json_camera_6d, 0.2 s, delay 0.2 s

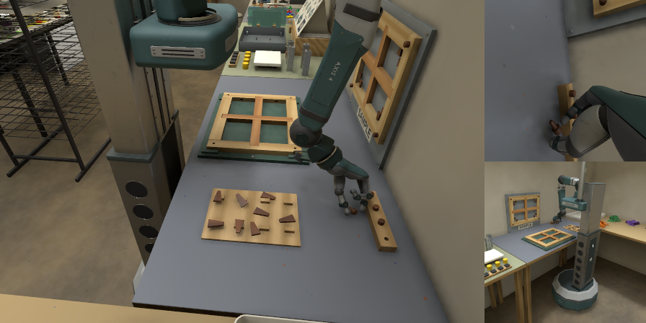R 285 118 743, 14 99 5, 97 -14 20, 14, tips 15 26 125, 15 67 125, 6 43 74. Base. Camera 1366, 1 -79 -62
{"arm": {"position": [0.285, 0.118, 0.743], "rotation": [-0.203, -0.021, 0.979, 0.970, -0.143, 0.198], "gripper": 0.014, "thumb": [0.015, 0.026, 0.125], "index": [0.015, 0.067, 0.125], "middle": [0.006, 0.043, 0.074]}, "base": [0.000, 0.000, 0.000]}

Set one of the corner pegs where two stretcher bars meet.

{"arm": {"position": [0.285, 0.121, 0.746], "rotation": [-0.204, -0.021, 0.979, 0.970, -0.143, 0.199], "gripper": 0.009, "thumb": [0.015, 0.033, 0.125], "index": [0.015, 0.062, 0.125], "middle": [0.006, 0.043, 0.074]}, "base": [0.000, 0.000, 0.000]}
